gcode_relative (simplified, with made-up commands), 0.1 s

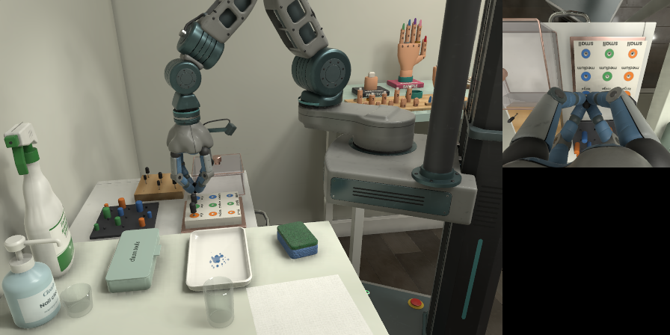R 465 213 70, 0 0 -100, 28 96 0, 8, tips 0 -14 156, 15 0 157, 0 13 157, -13 0 157. Base. Camera -20 951 485, 38 -84 -40, -92 -39 -4

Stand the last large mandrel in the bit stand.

G91 G1 X0.1 Y0.1 Z-2.0 A0.0 B0.0 C0.0 S0.0
M100 (thumb) 0.0 -1.1 0.6
M100 (index) 1.9 0.0 1.1
M100 (middle) 0.0 1.8 0.5
M100 (ring) -2.1 0.0 1.4
